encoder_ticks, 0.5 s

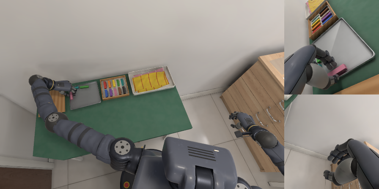R joints 86 91 -82 137 -115 53 -140, 442 -300 111, 17 4 -99, 95 25 17, 25, tips 15 27 125, 21 67 125, 4 67 125, -12 67 121, -28 69 109. L joints 68 87 -78 35 134 -93 -109, 333 719 28, 3 2 -100, -58 82 0, 19, tips 15 -30 125, 23 -64 125, 6 -64 126, -10 -40 66, -21 -39 59. Torso joints 529. Base. Camera 20 145 924, 46 11 -88, 30 -95 3
3023,3087,1116,3603,739,2657,450,25,15,27,125,21,67,125,4,67,125,-12,67,121,-28,69,109,2818,3038,1158,2451,3570,993,810,19,15,-30,125,23,-64,125,6,-64,126,-10,-40,66,-21,-39,59,529,0,0,2048

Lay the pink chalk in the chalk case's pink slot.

3023,3087,1116,3604,739,2657,450,25,15,26,124,21,67,125,4,67,125,-12,67,121,-28,69,109,2814,3050,1158,2490,3575,1012,829,19,15,-30,125,23,-64,125,6,-64,126,-10,-41,66,-21,-39,59,529,0,0,2048
